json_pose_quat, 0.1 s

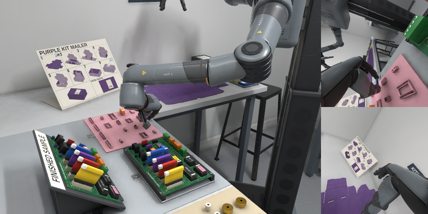R 508 -196 1239, 0 0 -100, 100 0 0, 96, tips 17 -13 122, 29 106 123, 6 107 125, -18 107 121. L 469 358 893, 44 -43 -79, 53 83 -16, 6, tips 16 -30 124, 25 -60 125, 6 -44 68, -13 -41 60. Base. Camera 159 1225 1342, 26 -88 -41, -96 -28 0
{"right": {"position": [0.508, -0.196, 1.239], "rotation": [0.000, -0.707, -0.707, 0.000], "gripper": 0.096, "thumb": [0.017, -0.013, 0.122], "index": [0.029, 0.106, 0.123], "middle": [0.006, 0.107, 0.125], "ring": [-0.018, 0.107, 0.121]}, "left": {"position": [0.469, 0.358, 0.893], "rotation": [0.282, 0.239, 0.915, -0.162], "gripper": 0.006, "thumb": [0.016, -0.030, 0.124], "index": [0.025, -0.060, 0.125], "middle": [0.006, -0.044, 0.068], "ring": [-0.013, -0.041, 0.060]}, "base": [0.000, 0.000, 0.000]}

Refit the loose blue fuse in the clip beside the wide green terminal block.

{"left": {"position": [0.469, 0.358, 0.895], "rotation": [0.282, 0.239, 0.915, -0.163], "gripper": 0.000, "thumb": [0.017, -0.035, 0.123], "index": [0.024, -0.055, 0.124]}}
